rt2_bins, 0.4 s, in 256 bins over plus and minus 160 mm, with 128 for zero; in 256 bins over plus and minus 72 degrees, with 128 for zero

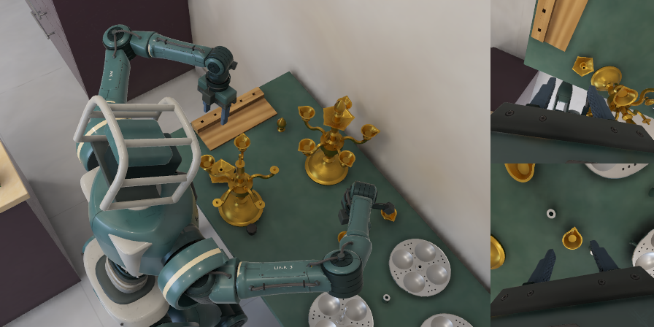R 521 -240 854, -1 -1 -100, -36 -93 1, 65. L 371 234 990, -15 -6 -99, 24 -97 2, 59. Base. Camera -124 -665 2403, 29 43 -86, 83 -56 0

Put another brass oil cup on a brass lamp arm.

0 126 129 123 128 128 128 105 169 176 101 132 118 155 118 128 128 128
